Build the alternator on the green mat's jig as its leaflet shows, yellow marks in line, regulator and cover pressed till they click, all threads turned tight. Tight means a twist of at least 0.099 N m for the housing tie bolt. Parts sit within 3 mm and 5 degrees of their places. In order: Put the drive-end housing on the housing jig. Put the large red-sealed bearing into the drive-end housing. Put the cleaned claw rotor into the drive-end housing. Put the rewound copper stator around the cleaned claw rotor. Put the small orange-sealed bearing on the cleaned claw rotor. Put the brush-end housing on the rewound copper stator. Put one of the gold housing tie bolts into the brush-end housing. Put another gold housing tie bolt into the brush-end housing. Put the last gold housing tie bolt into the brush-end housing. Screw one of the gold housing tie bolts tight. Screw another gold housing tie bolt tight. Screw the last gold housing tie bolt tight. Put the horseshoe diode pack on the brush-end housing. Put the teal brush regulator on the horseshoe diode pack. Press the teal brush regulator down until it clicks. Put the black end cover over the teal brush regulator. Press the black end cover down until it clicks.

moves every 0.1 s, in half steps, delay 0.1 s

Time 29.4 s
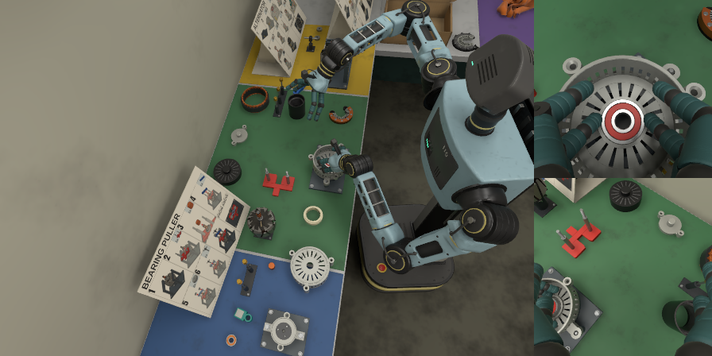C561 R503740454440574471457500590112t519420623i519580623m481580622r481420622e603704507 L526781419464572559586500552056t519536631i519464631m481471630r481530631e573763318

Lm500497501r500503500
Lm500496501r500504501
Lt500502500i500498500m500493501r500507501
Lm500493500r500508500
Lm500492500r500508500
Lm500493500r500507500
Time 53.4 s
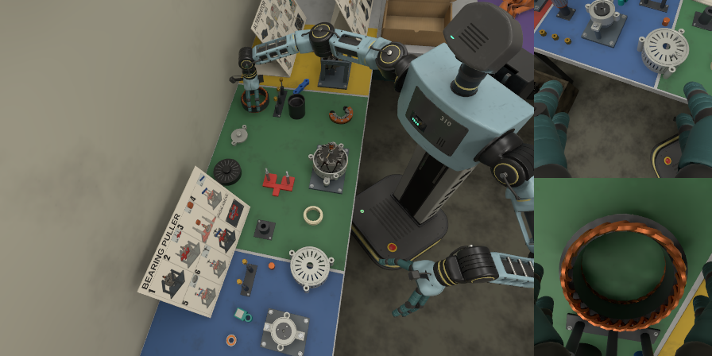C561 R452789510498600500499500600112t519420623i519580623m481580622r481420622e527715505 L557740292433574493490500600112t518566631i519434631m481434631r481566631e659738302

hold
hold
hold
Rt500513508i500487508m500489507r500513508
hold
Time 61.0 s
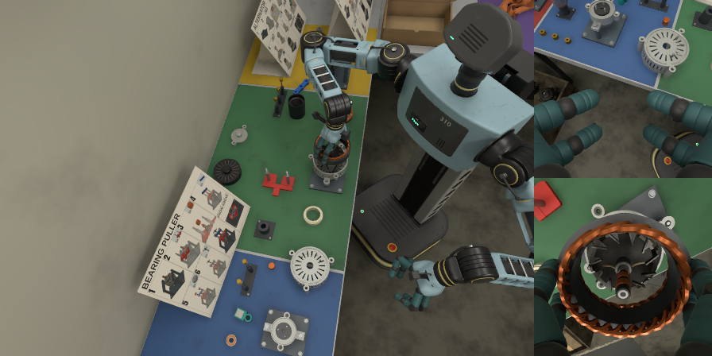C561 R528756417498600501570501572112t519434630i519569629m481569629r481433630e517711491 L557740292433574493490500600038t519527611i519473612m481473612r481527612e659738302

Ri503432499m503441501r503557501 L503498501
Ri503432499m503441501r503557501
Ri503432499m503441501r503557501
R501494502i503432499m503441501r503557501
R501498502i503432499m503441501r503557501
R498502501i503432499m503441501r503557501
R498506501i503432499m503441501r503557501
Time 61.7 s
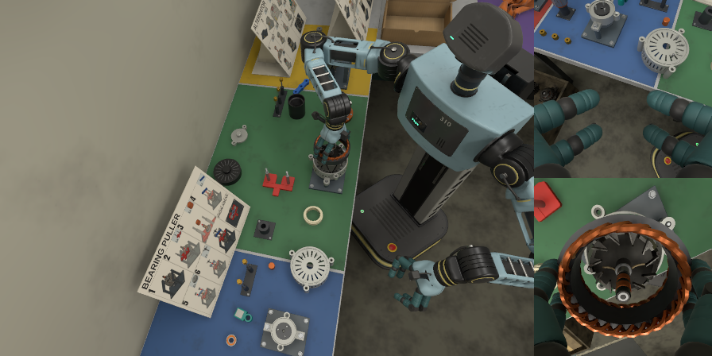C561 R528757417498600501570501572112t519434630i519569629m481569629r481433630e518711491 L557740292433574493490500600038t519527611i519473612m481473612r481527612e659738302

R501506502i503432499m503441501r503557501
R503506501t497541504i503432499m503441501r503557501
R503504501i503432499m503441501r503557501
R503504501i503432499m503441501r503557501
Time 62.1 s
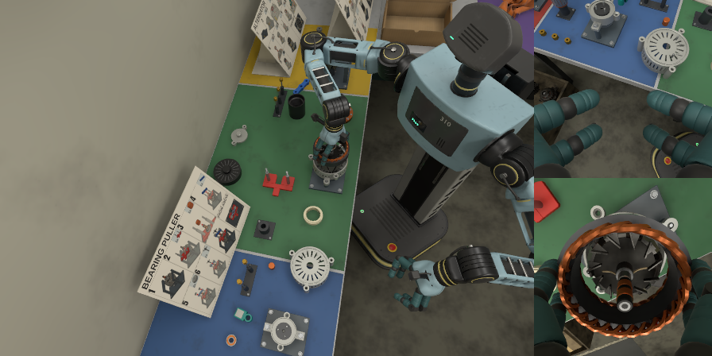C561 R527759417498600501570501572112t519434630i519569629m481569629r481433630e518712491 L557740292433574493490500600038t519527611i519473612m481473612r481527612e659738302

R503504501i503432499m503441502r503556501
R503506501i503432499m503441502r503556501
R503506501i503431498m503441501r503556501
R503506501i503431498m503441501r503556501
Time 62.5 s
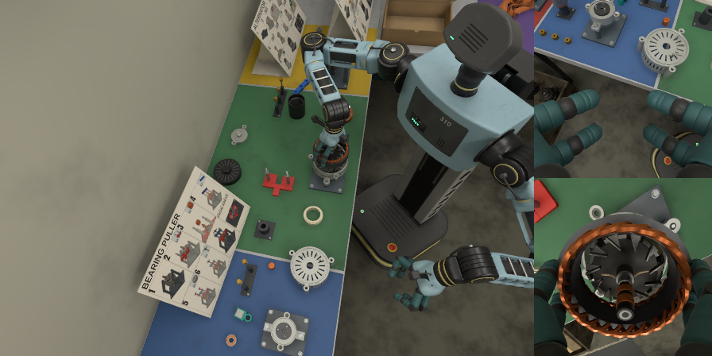C561 R527761417498600501570501572112t519434630i519569629m481569629r481433630e518713491 L557740292433574493490500600038t519527611i519473612m481473612r481527612e659738302

R504506503i503431498m503441501r503556501
R504506503i503431498m503441501r503556501
R503506501i503431498m503441501r503556501
R503504501i503431498m503441501r503556501
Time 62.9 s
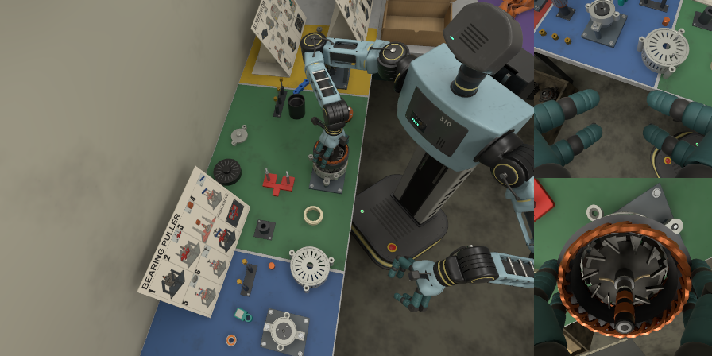C561 R527764417498600501570501572112t519434630i519569629m481569629r481433630e518713492 L557740292433574493490500600038t519527611i519473612m481473612r481527612e659738302

R503504501i503431498m503441501r503556501
R503506501i503431498m503441501r503556501
R503506501i503431498m503441501r503556501
R503506501i503431498m503441501r503556501
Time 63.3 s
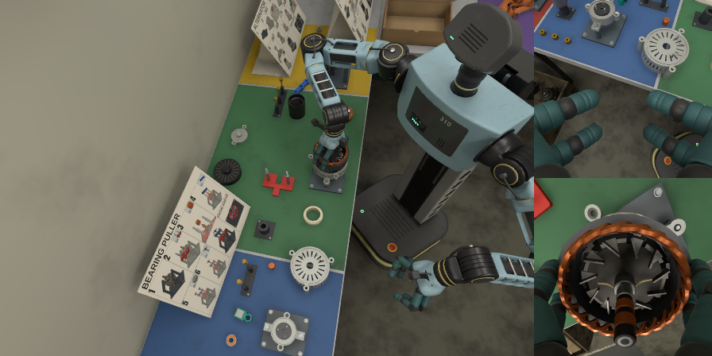C561 R527766417498600501570501572112t519434630i519569629m481569629r481433630e518714492 L557740292433574493490500600038t519527611i519473612m481473612r481527612e659738302

R503506501i503431498m503441501r503556501
R503506501i503431498m503441501r503556501
R503506501i503431498m503441501r503556501
R503504501i503431498m503441501r503556501
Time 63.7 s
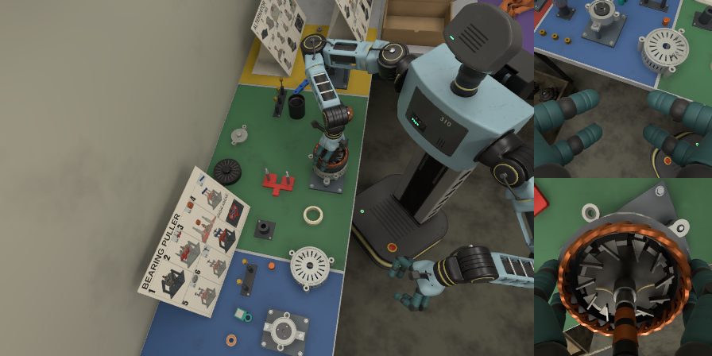C561 R527769417498600501570501572112t519434630i519569629m481569629r481433630e518715492 L557740292433574493490500600038t519527611i519473612m481473612r481527612e659738302

R503504501i503431498m503441501r503556501
R503506501i503431498m503441501r503556501
R503506501i503431498m503441501r503556501
R503506501i503430498m503441501r503556501
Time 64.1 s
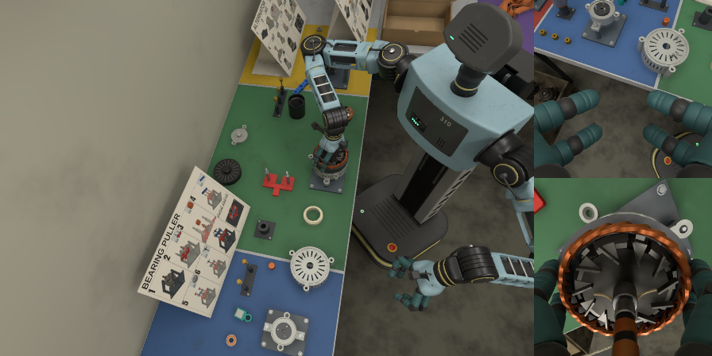C561 R527771417498600501570501572112t519434630i519569629m481569629r481433630e519716492 L557740292433574493490500600038t519527611i519473612m481473612r481527612e659738302

R503506501i503430498m503442502r503555502
R503506501i503430498m503441501r503555501
R503492501i503430498m503441501r503555501
Ri503430498m503441501r503555501
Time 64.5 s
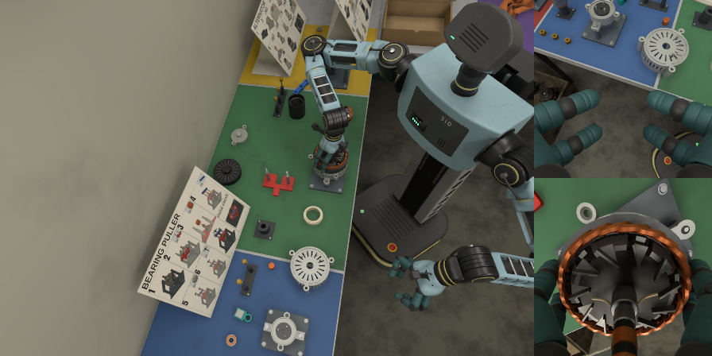C561 R527772417498600501570501572112t519434630i519569629m481569629r481433630e519717492 L557740292433574493490500600038t519527611i519473612m481473612r481527612e659737302

Ri503430498m503441501r503555501
Ri503430498m503441502r503555502
Ri503430498m503441502r503555502
Ri503430498m503441502r503555502
Rt499539505i503433500m503444503r503552503
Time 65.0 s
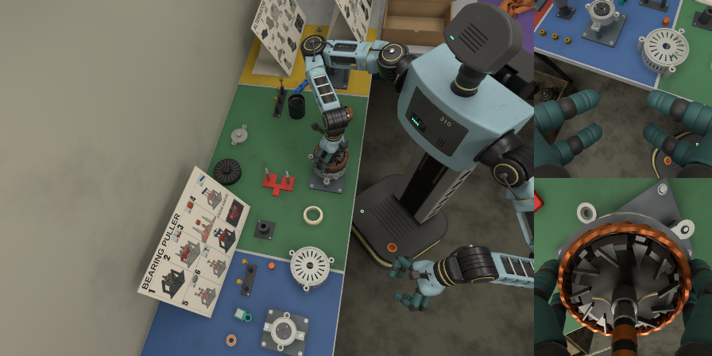C561 R527772417498600501570501572112t519434630i519569629m481569629r481433630e519717492 L557740292433574493490500600038t519527611i519473612m481473612r481527612e659738302

R501500502t499518504i502468507m502473506r502525505
Rt500499500i500501500m500501500r500499500
Rt500498500i500502499m500502499r500498500
Rt500496499i500504497m500504497r500496499
Rt500487492i500512492m500512492r500488492
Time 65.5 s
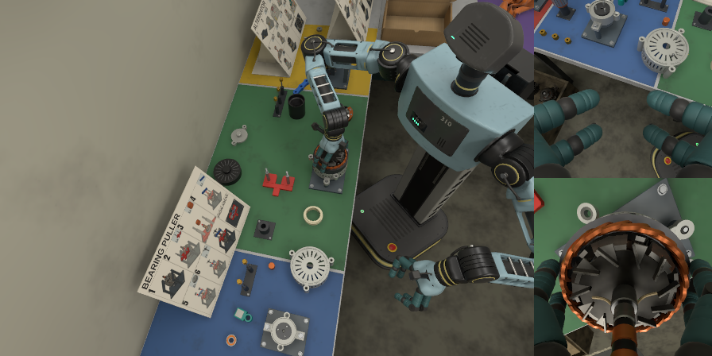C561 R527772417498600501570501572112t519432630i519571628m481571628r481431629e519716492 L557740292433574493490500600038t519527611i519473612m481473612r481527612e659737302

R503498501t499489493i500512492m500512492r500490493
Rt499494495i500505496m500506496r500494495
Rt500499499i500499501m500499501r500498499
hold
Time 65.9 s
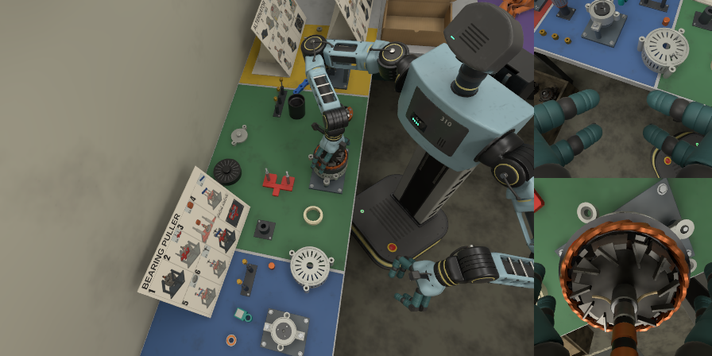C561 R527772417498600501570501572112t518422623i519580622m481580622r481422623e519716492 L557740292433574493490500600038t519527611i519473612m481473612r481527612e659738302

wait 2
Rr500501500
R501492502
R501462502
R501436502
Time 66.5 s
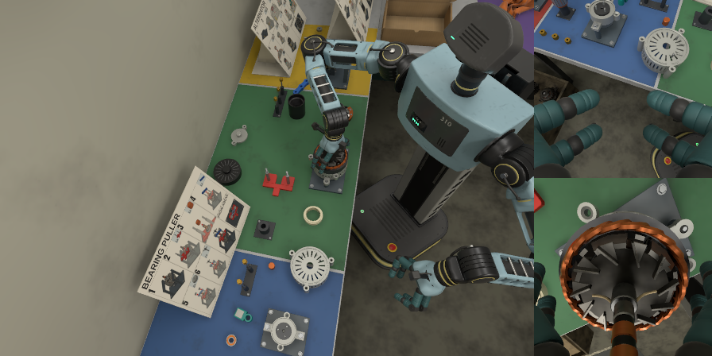C561 R527771417498600501570501572112t519421623i519578624m481578624r481422624e519716492 L557740292433574493490500600038t519527611i519473612m481473612r481527612e659738302

R501444502
R501470502499500498500
R501490502
hold
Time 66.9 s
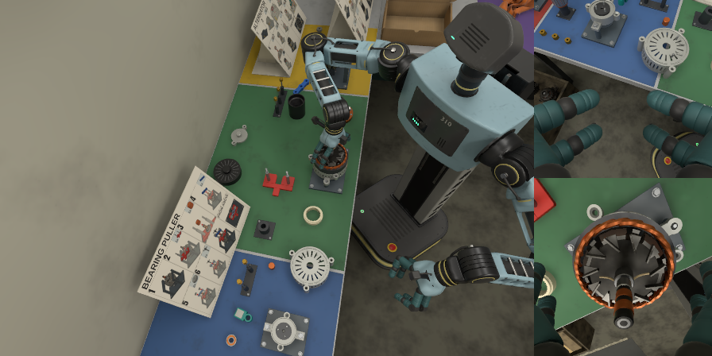C561 R527763417498600500570501572112t519421623i519578624m481578624r481422624e518714492 L557740292433574493490500600038t519527611i519473612m481473612r481527612e659738302

hold
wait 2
B501501497
B502505488
B504510476
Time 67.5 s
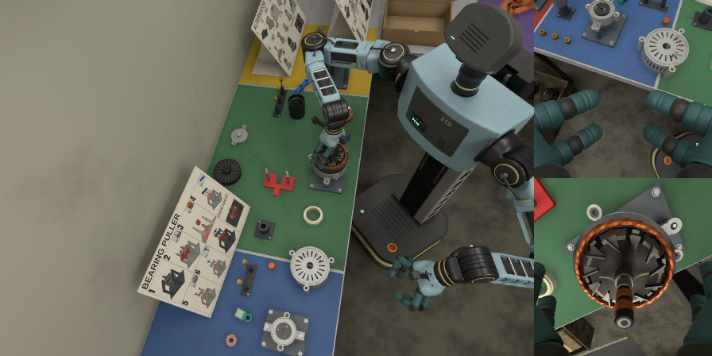C561 R527763417499600500570501571112t519421623i519578624m481578624r481422624e518714492 L556740292433574494491500600038t519527611i519473612m481473612r481527612e659738302

B507515465
B509520455
B511524446
B513526438
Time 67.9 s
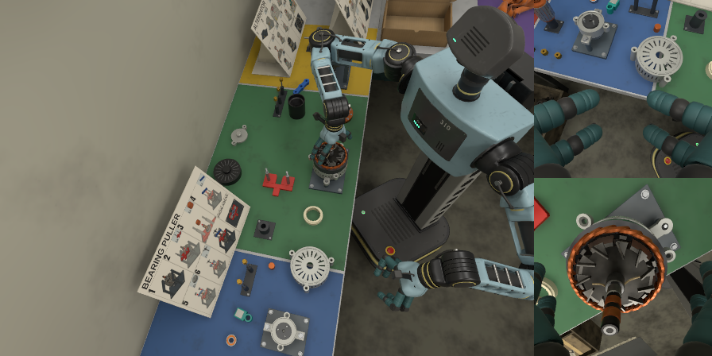C561 R528763420499600500577501564112t519421623i519578624m481578624r481422624e527714496 L545740293433574500501500600038t519527611i519473612m481473612r481527612e647737292

B514529431
B515531426
B516532424
B517532423
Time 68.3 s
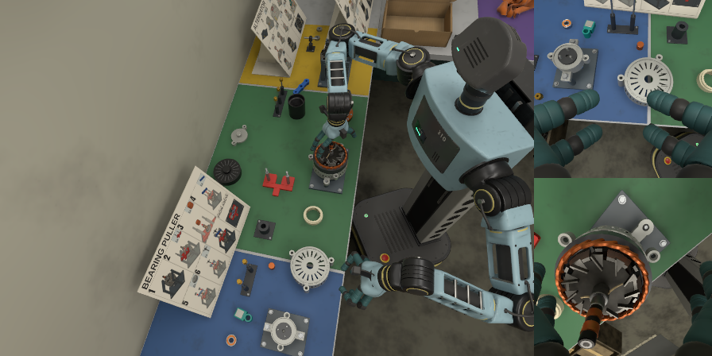C561 R531763426499600501588501547112t519421623i519578624m481578624r481422624e546714500 L521740298435574514521500598038t519527611i519473612m481473612r481527612e621737276

B516532424
B515531426
B515529431
B513526438
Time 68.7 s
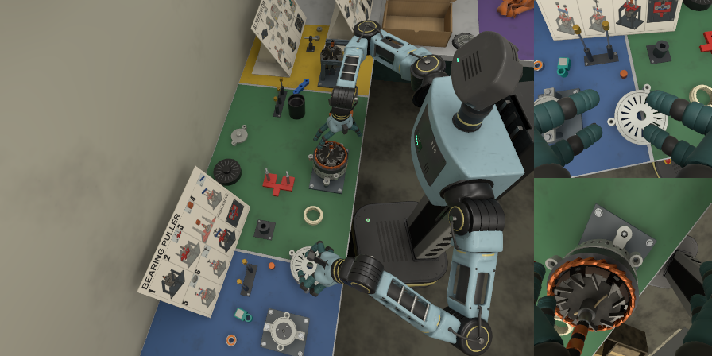C561 R535763431499600501597501525112t519421623i519578624m481578624r481422624e567714500 L496740309440574529543500590038t519527611i519473612m481473612r481527612e589737265

B511523446
B509519455
B507515465
B505510476
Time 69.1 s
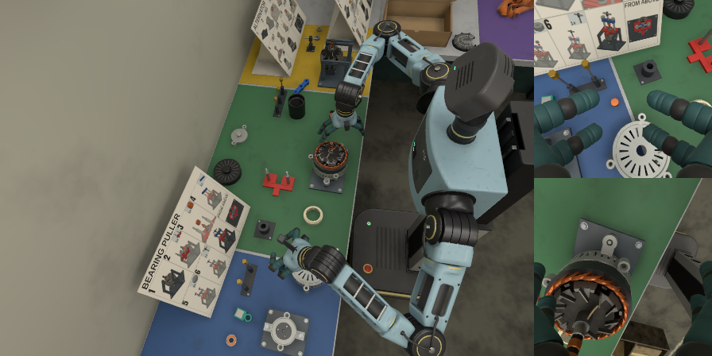C561 R539763434499600501600501508112t519421623i519578624m481578624r481422624e582714497 L480740321445574539558500582038t519527611i519473612m481473612r481527612e564737261

B502505488
hold
hold
hold
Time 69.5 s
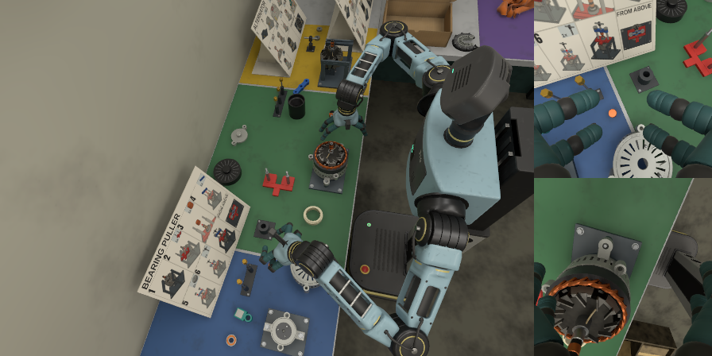C561 R540763435499600501600501504112t519421623i519578624m481578624r481422624e586714496 L476740325447574541561500579038t519527611i519473612m481473612r481527612e557737261

hold
R497500504502498499500i500497502m500499501 L497504495500496500500
R477496522507492501500t500511507i500486507m500488507r500510507 L480520467501480502500
R452494545514484502500 L460540439502460504500
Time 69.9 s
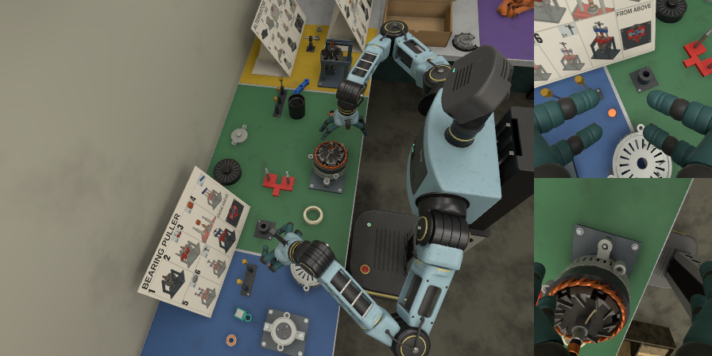C561 R540763436499600501600500504112t519421623i519578624m481578624r481422624e586714496 L476740324447574541561500579038t519527611i519473612m481473612r481527612e557738261

R435494559519478502500t500511506i500488505m500488505r500511506 L445556417503446505500
R428496567521476503500t500512503i500491502m500489503r500513503 L438564410503438505500
R426498568522476505500t500511501i500486501m500488501r500513501 L436566406501436506500e512530516
R428498567522476505500t500513500i500487500m500487500r500513500 L436566406501436506500e503530521
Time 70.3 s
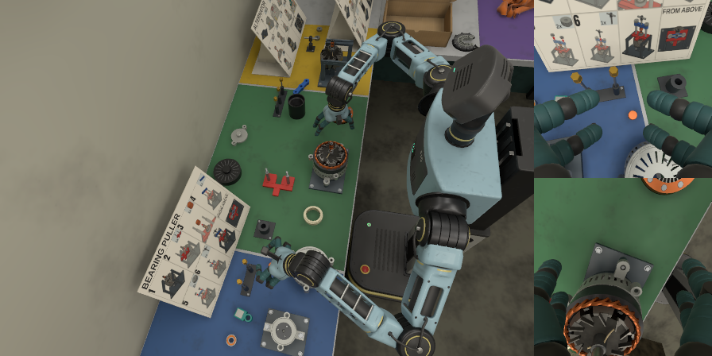C561 R531762444498599510599500515112t519435631i519563631m481564631r481435631e583713495 L467748312436572526537499593038t519527611i519473612m481473612r481527612e561741262

R428498567523476507500t500512500i500488500m500488500r500512500 L439564407499436507500e492530526
R429498569523474507500t500512500i500489500m500488500r500512500 L437564408499436507500e483530530
R427500570522474509500t500512500i500488500m500488500r500513500 L437564408497438508500e472530535
R427500570522476509500t500512500i500488500m500488500r500512500 L436566411496438506500e463526539
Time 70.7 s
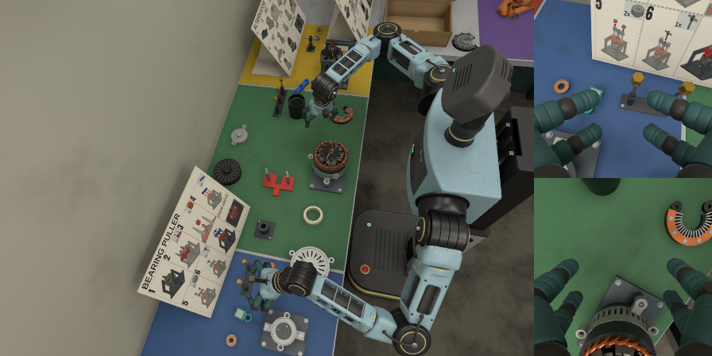C561 R518762456494597522596500530081t519451631i519549631m481549631r481450631e579713494 L455760295429570501501499600038t519527611i519473612m481473612r481527612e561746266

R426500568521476512500t500512500i500489500m500488500r500512500 L437566413496438506500e455510532
R429498569521476512500t500512500i500488500m500488500r500512500 L437568415496438506500e442478514
R429500569521474512500t500512500i500488500m500488500r500512500 L438572416496440506500e428442498
R429500569521474512500t500512500i500488500m500488500r500512500 L438574412496440506500e417424502
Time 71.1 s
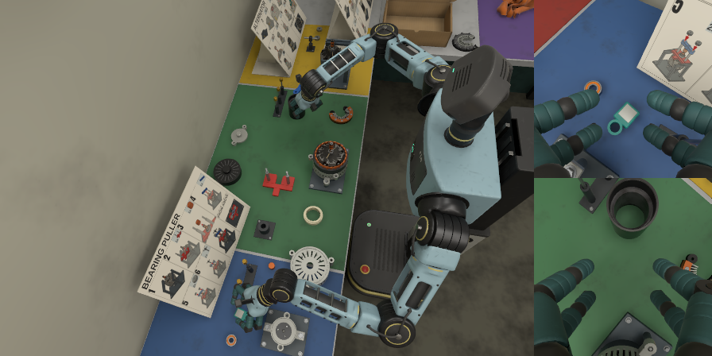C561 R504762468485594532590500543052t519467631i519535631m481535631r481464631e577712493 L444772280432568475465500594038t519527611i519473612m481473612r481527612e553748271

R429498569519474513500t500505500i500493500m500489500r500511500 L439574405494440507500e406430525
R429498569520474515500t500505500i500494500m500495500r500505500 L443566407494444507500e404448554
R429500569518474516500t500501500i500498500 L461538432496460506500e429470551
R429500569518474516500t500509498i500488497m500489497r500511497 Le462484531
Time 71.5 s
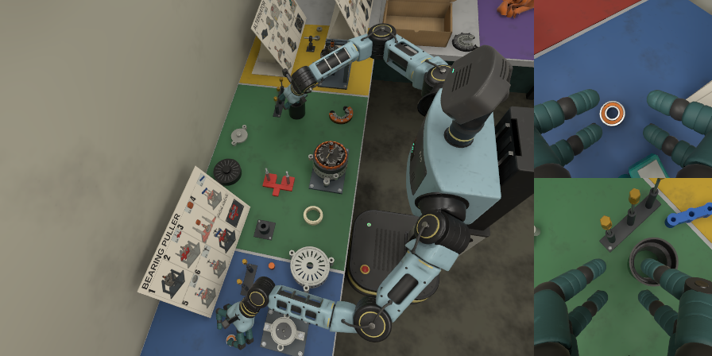C561 R491762480474588539583499556031t519477631i519524631m481523631r481476631e575712492 L433786264443566451435500576038t519527611i519473612m481473612r481527612e538737274

R431500570518476516500t500501500i500498500m500498500r500501500 L498498487
R436498566517476516500t500508497i500487496m500487496r500512496 L503496496498498501500
R455498546512484512500t500497501i500503501m500503501r500498501
Rr500497501
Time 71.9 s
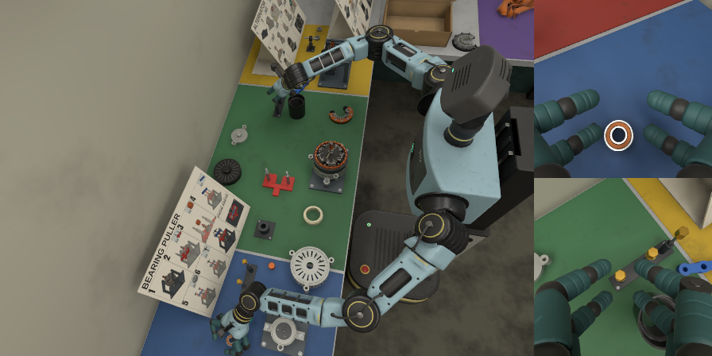C561 R478763492461582543574499567019t519482630i519517630m481517630r481482630e573712491 L430787260446564445428500570038t519527611i519473612m481473612r481527612e534734277

R493498508503496505500
R501498502502498504500
hold
hold
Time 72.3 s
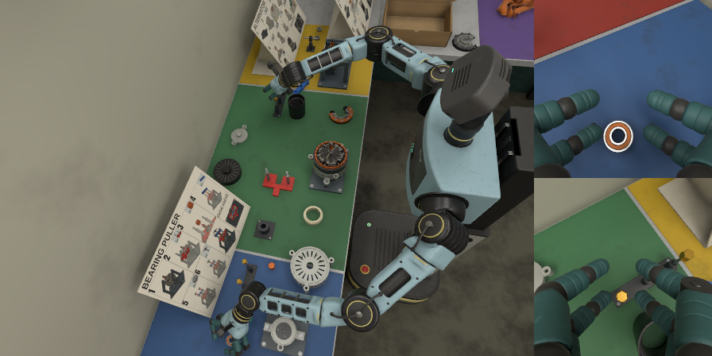C561 R475763495457579544571500570025t519479631i519520631m481520631r481480631e573713490 L430788260447564445428500570038t519527611i519473612m481473612r481527612e534735278

hold
hold
R500500500 L501498502
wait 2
R503500501 L503498501
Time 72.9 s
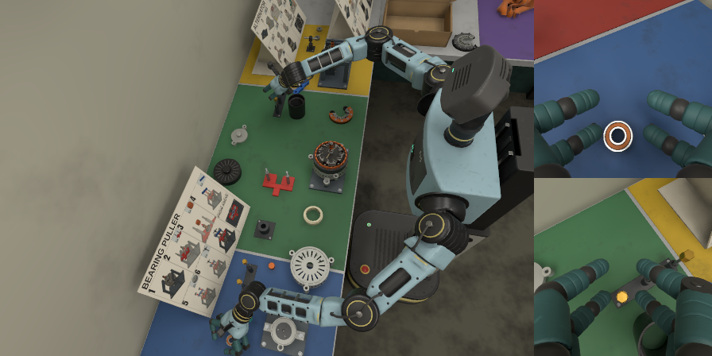C561 R475763495457579544571500570025t519479631i519521631m481521631r481479631e573713490 L430788260447564445428500570038t519527611i519473612m481473612r481527612e534735278

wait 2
L505504497
L508512494
L510528493e496498502
L508540494e495498509
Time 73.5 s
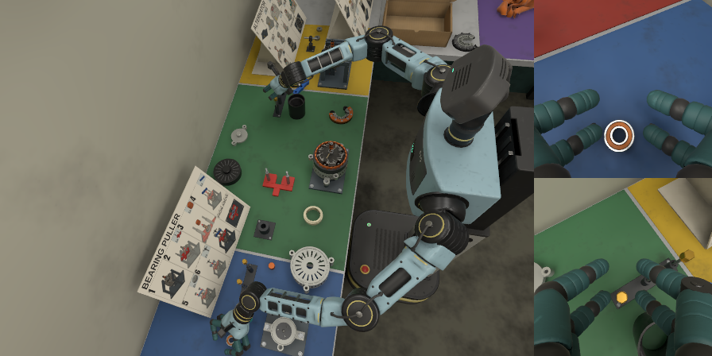C561 R475763495457579544571500570025t519479631i519521631m481521631r481479631e573713490 L431789259447564445428500570038t519527611i519473612m481473612r481527612e534735278

L505540497e491498513
L503530501e492498515
L503516501e494500512
hold
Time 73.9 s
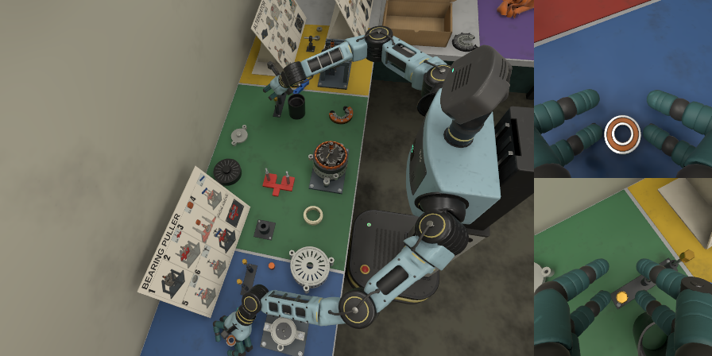C561 R475763495457579544571500570025t519479631i519521631m481521631r481479631e573713490 L431795259446564445428500570038t519527611i519473612m481473612r481527612e533735279

L503506501502500499500
Lt500497498i500502498m500503498r500497498
hold
L503504501t500497498i500503498m500503498r500497498
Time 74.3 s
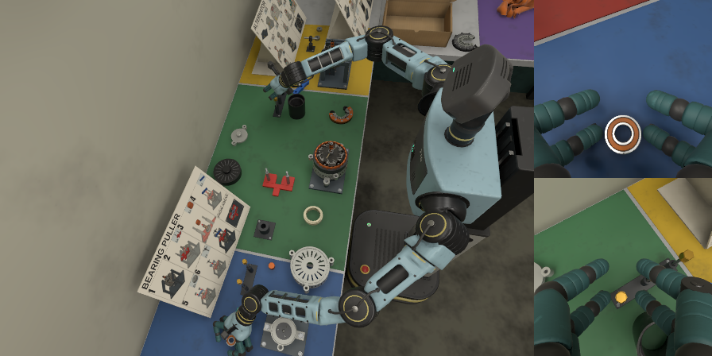C561 R475763496457579544571500570025t519479631i519521631m481521631r481479631e573713490 L431795259447564445428500570036t518526610i519474611m481474611r481526611e532734279

Lt500496499i500503499m500504499r500496499
Li500504499m500504499r500496499
Lt500499500i500500499m500501500r500499500
Lt500497498i500506497m500507497r500493497
Lt500492495i500512493m500514492r500486492
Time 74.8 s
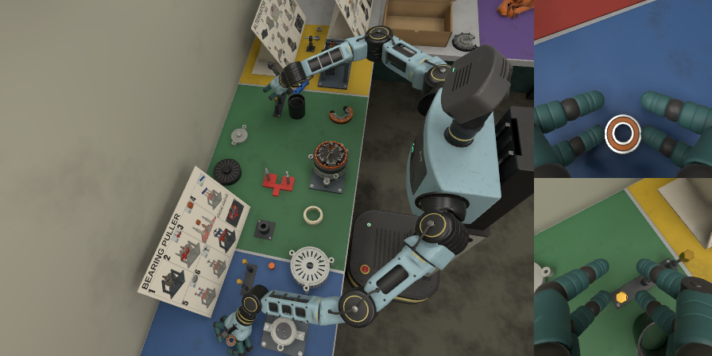C561 R475763496457579544571500570025t519479631i519521631m481521631r481479631e573713490 L431796259447565445428500570029t518522609i519477609m481476609r481524609e532734279

Lt500490493i500516489m500518488r500482488
Lt500494495i500511493m500516490r500484490
Lt500505503i500492506m500502501r500498501
Lt500506503
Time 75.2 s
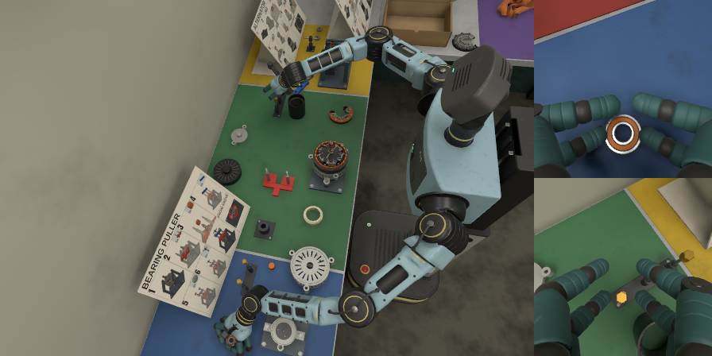C561 R475763495457579544571500570025t519479631i519521631m481521631r481479631e573713490 L431796259447565445428500570008t518515606i519491602m481478608r481522608e532734279

Lr500497501
Lm500504500
Lr500495499
Lm500505499
hold
L503482501m500506499r500494499
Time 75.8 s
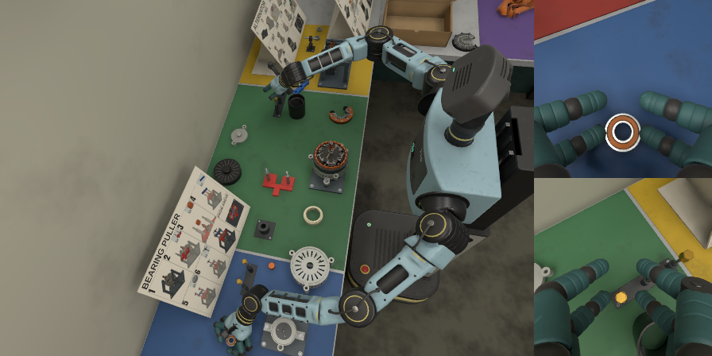C561 R475763496457579544571500570025t519479631i519521631m481521631r481479631e573713490 L431795259447565445428500570025t519520609i519479609m481477610r481523610e532734279

L504446505501502502500m500506498r500494498e504470471
L511410515501504502500r500493497
L523392531500508500500m500507497
L533388546500512500500m500507496r500493496
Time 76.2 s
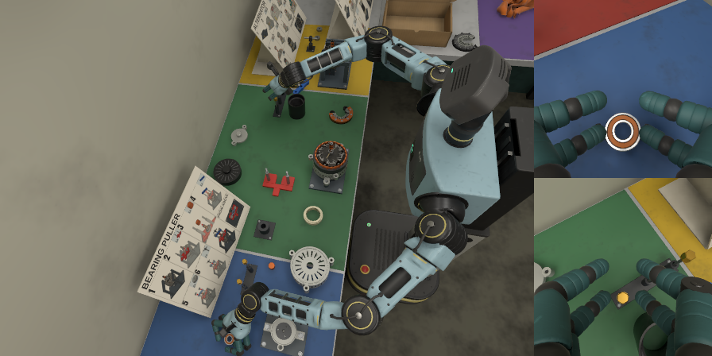C561 R475763495457579544571500570025t519479631i519521631m481521631r481479631e573713490 L432786260446564446429499571025t519521609i519479609m481477611r481523611e534730275

L537388560500514500500m500508496r500492496
L541390567500516500500
L543392573499516498500m500508495r500492495
L548400579499518498500m500509495
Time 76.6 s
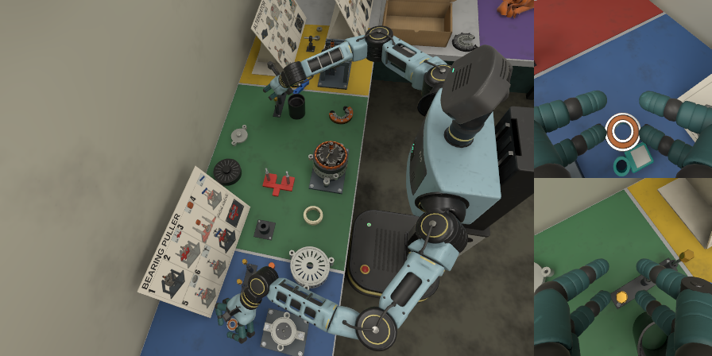C561 R475763495457579544571500570025t519479631i519521631m481521631r481479631e573713490 L438767271441564451436499577025t519521609i519479609m481477611r481523611e539723266

L554416587499520498500m500509495r500491495
L559436596500522500500m500509494r500491494
L564454607500526500500
L566468612500526500500m500510494r500490494
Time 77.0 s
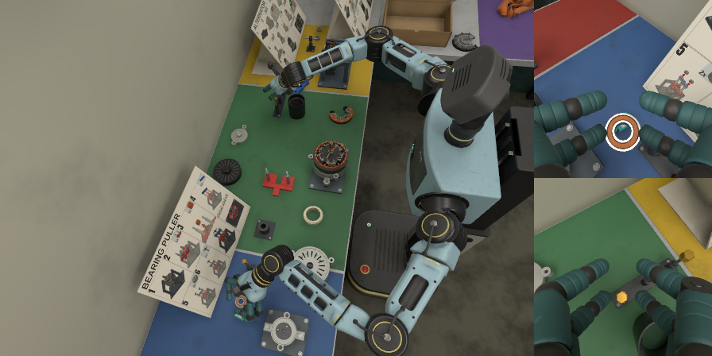C561 R475763495457579544571500570025t519479631i519521631m481521631r481479631e573713490 L447754286435564458446500584025t519521609i519479609m481478610r481522610e543718262

L570478615499528498500m500510494
L571482617501528497500r500490494
L571484617502528499500m500511493
L572484619502528499500
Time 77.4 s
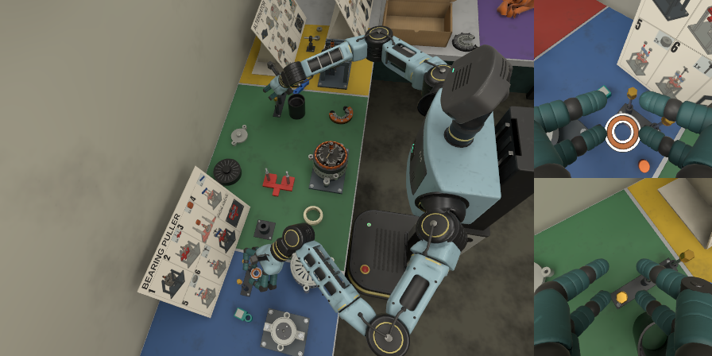C561 R475763495457579544571500570025t519479631i519521631m481521631r481479631e573713490 L458750306430564469460500592025t519521609i519479609m481478610r481522610e543718261

L571484617500528500500r500489494
L571484617500528500500m500511493r500489493e465516534
L569484618500528500500e458514542
L569486618500528500500m500512493r500488493e455520550
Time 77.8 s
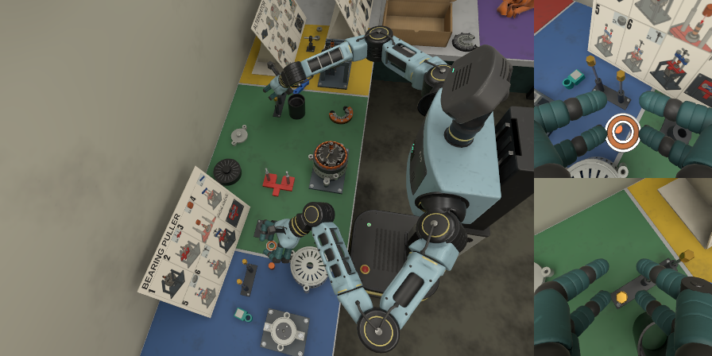C561 R475763495457579544571500570025t519479631i519521631m481521631r481479631e573713490 L470748327425564481476500597025t519521609i519479609m481478609r481522610e539720265

L571484617500528500500
L571484617502528499500e448514564
L571484617502528499500e444492569
L571484617500530500500m500513492r500487493e440470575
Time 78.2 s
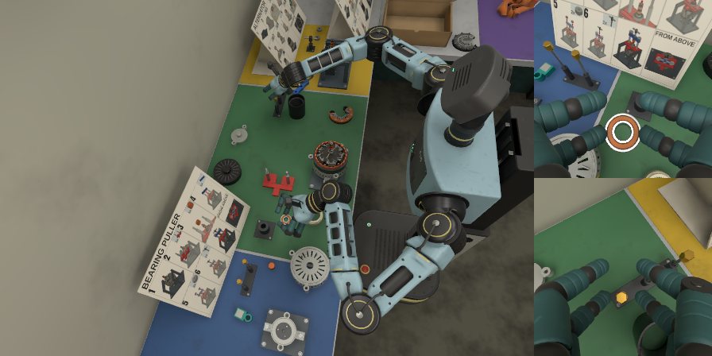C561 R475763496457579544571500570025t519479631i519521631m481521631r481479631e573713490 L482745348423564494492500600025t519521609i519479609m481478610r481522609e531723274

L571484617500530500500e440452584
L571486617499530498500r500487492e443442589
L570486615501528497500e449432593
L570484615501528497500r500486492e457422602
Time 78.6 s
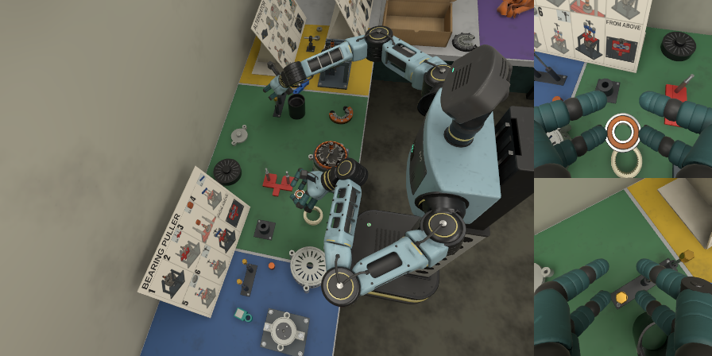C561 R475763496457579544571500570025t519479631i519521631m481521631r481479631e573713490 L493743368423564507509500600025t519521609i519479609m481478609r481522609e521717288

Re496502497 L572484614500528500500m500514492e468416606
L570484615500528500500e477424606
Re497496499 L570486615499530498500
L570486615501530497500m500514491
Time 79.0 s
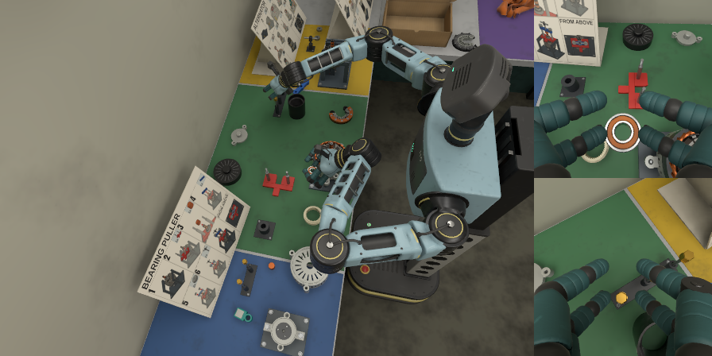C561 R475763496457579544571500570025t519479631i519521631m481521631r481479631e573713490 L505741389425564519525500597025t519521609i519479609m481478609r481522609e514704307

L570484615501530497500m500515491r500485491
L567490610502528499500
L564498603502526499500
L554518585502522499500
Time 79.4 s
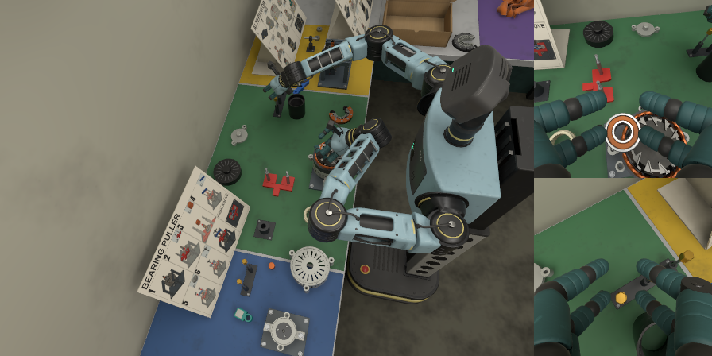C561 R475763496457579544571500570025t519479631i519521631m481521631r481479631e573712490 L516739409430565530540501591025t519521609i519479609m481478609r481522609e514700326

L540542561502516499500
L525548535503512501500m500516490r500484491
L513534514
L506514504502504499500
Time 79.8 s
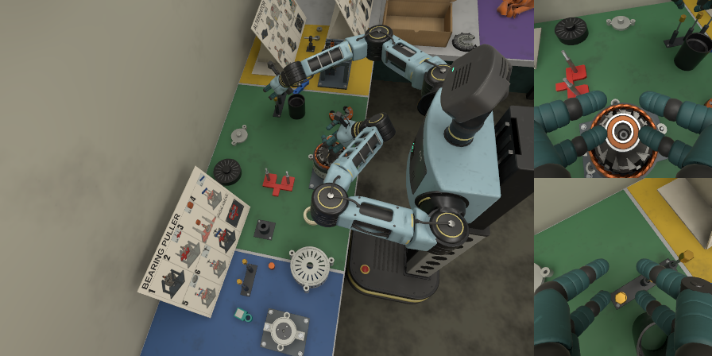C561 R475763496457579544571500570025t519479631i519521631m481521631r481479631e573712490 L523745420433564537548501588025t519521609i519479609m481478609r481522609e516702336

Lr500484490
Lm500517490
hold
hold
Lm500517489r500483490
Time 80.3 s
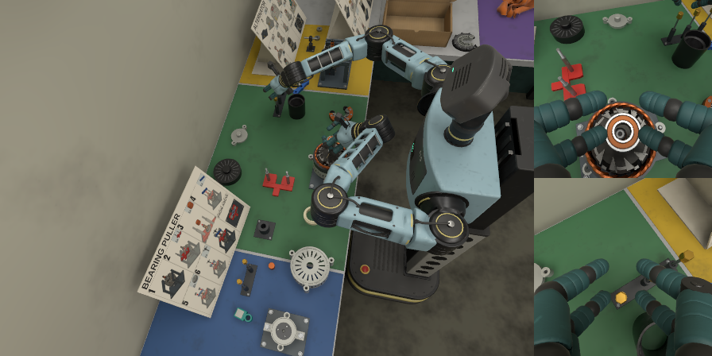C561 R475763496457579544571500570025t519479631i519521631m481521631r481479631e573712490 L523746420434564538549500587025t519521609i519479609m481478610r481522610e517703337

L502498495
L501498493r500483489
Lm500518489
hold
hold
